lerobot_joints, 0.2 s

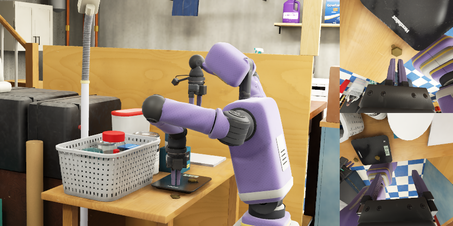R joints 158 57 -120 96 119 -104 35, 373 -248 285, 0 0 -100, 0 -100 0, 68. L joints 122 27 -121 125 90 -63 37, 316 50 59, 0 0 -100, -84 -53 0, 5. Torso joints 129. Camera -370 1609 539, 41 -90 -14, -91 -42 3
{"right_j1.pos": 158.0, "right_j2.pos": 56.7, "right_j3.pos": -119.7, "right_j4.pos": 95.9, "right_j5.pos": 118.6, "right_j6.pos": -103.8, "right_j7.pos": 35.2, "right_grip.pos": 100, "left_j1.pos": 121.5, "left_j2.pos": 26.6, "left_j3.pos": -120.5, "left_j4.pos": 125.0, "left_j5.pos": 89.6, "left_j6.pos": -62.9, "left_j7.pos": 36.7, "left_grip.pos": 8, "t1.pos": 129.1}

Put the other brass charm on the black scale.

{"right_j1.pos": 158.0, "right_j2.pos": 56.7, "right_j3.pos": -119.7, "right_j4.pos": 95.9, "right_j5.pos": 118.6, "right_j6.pos": -103.8, "right_j7.pos": 35.2, "right_grip.pos": 100, "left_j1.pos": 120.9, "left_j2.pos": 26.8, "left_j3.pos": -121.0, "left_j4.pos": 125.1, "left_j5.pos": 88.2, "left_j6.pos": -62.3, "left_j7.pos": 38.3, "left_grip.pos": 67, "t1.pos": 129.1}
